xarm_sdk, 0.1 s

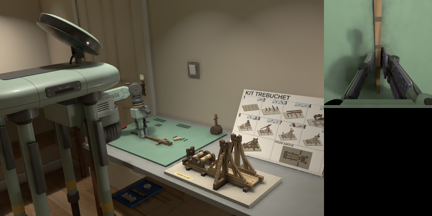R 563 163 850, 0 -10 -99, -100 0 0, 19. Base. Camera -460 -1110 1454, 65 71 -28, 71 -69 -8
arm.set_servo_cartesian([563.4, 162.5, 850.4, 179.9, -6.0, -90.1])
arm.set_gripper_position(134)
base.move(0.0, 0.0, 0.0)

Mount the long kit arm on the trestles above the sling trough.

arm.set_servo_cartesian([563.3, 162.2, 851.4, 179.9, -5.9, -90.1])
arm.set_gripper_position(175)
base.move(0.1, 0.0, 0.0)
